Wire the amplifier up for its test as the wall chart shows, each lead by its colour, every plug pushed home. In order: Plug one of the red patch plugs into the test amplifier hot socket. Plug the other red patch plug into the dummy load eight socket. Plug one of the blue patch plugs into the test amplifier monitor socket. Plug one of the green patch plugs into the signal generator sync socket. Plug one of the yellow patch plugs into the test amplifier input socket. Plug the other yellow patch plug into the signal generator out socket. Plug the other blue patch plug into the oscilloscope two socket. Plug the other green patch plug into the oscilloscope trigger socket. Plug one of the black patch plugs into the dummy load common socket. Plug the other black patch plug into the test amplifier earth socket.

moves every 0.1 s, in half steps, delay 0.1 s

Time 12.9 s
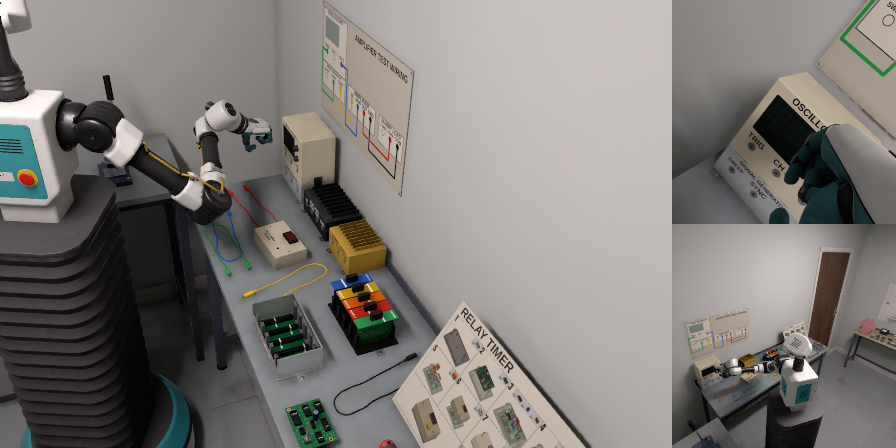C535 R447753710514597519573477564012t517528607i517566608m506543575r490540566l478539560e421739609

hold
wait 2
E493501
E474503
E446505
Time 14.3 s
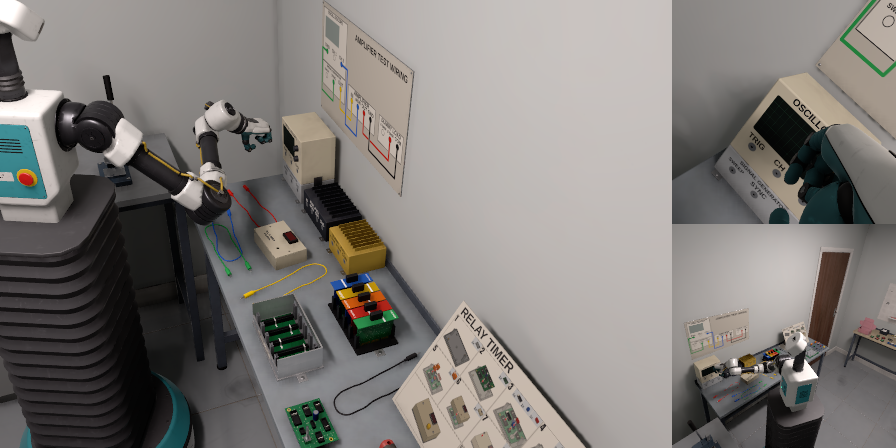C535 R447753710514597519573477564012t517528607i517566608m506543575r490540566l478539560e421739609

E378512
E407509
E441506
hold
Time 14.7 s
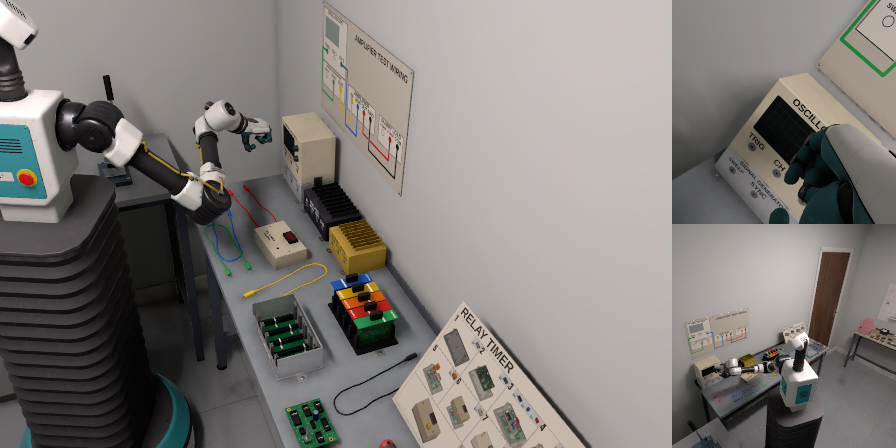C535 R447753710514597519573477564012t517528607i517566608m506543575r490540566l478539560e421739609

hold
hold
hold
hold
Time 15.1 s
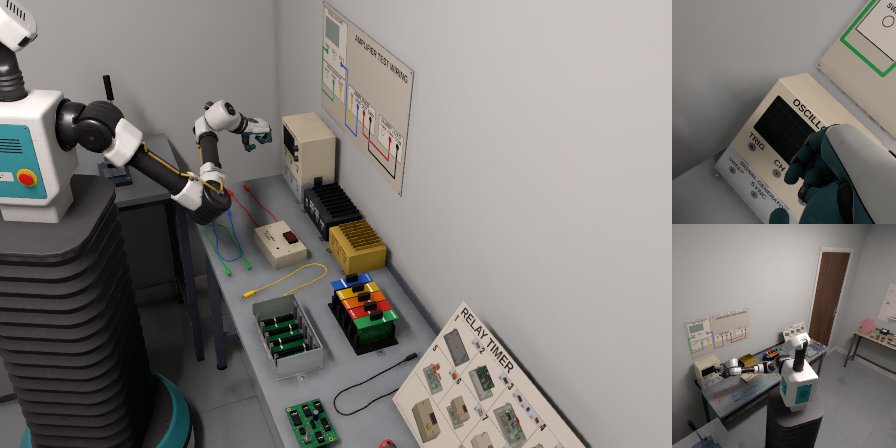C535 R447753710514597519573477564012t517528607i517566608m506543575r490540566l478539560e421739609

hold
R495508502499502502500
R490522503497504503500
R485546507495508507500
R479564512493512508500
R473580516490516509500
